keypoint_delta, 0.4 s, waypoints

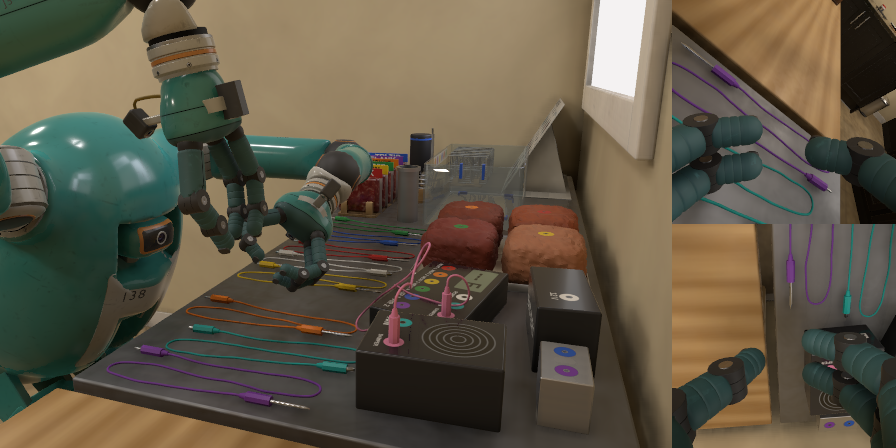R -101 141 517, 22 98 -1, 31 -6 95, 22, tips 0 -20 146, 12 19 147, -12 19 147. L -91 238 672, -39 38 -84, -79 -61 9, 23, tips 0 20 130, 12 -20 130, -12 -19 130. Base. Camera 346, 0 26 97, 100 1 0

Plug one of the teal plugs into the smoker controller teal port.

R500499500499501495502501504t500500500i500500500m500500500 L474471489497567537498576568t500500500i500500500m500500500 B499500500
